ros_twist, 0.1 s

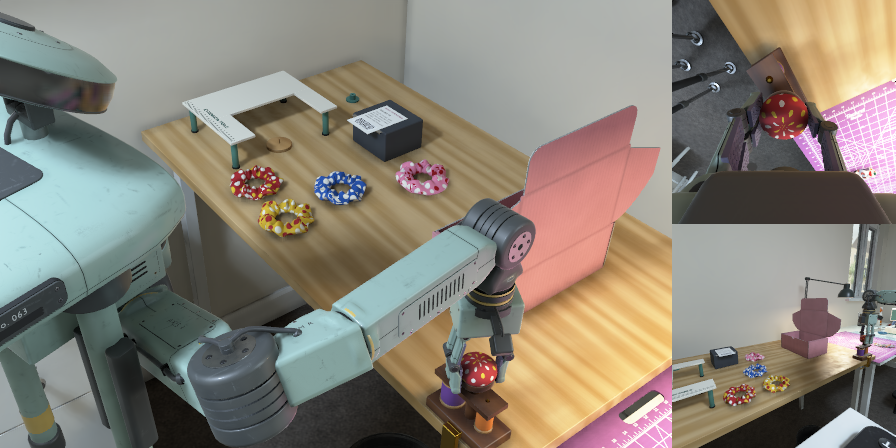R 481 -423 113, 0 0 -100, 70 -71 0, 53. Base. Camera -229 -747 943, 62 50 -60, 63 -78 -1

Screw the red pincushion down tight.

twist: {linear: {x: 0.000, y: 0.000, z: 0.000}, angular: {x: 0.00, y: 0.00, z: -1.90}}
gripper: {position: 0.047}
cmd_vel: {linear: {x: 0.000, y: 0.000}, angular: {z: 0.00}}
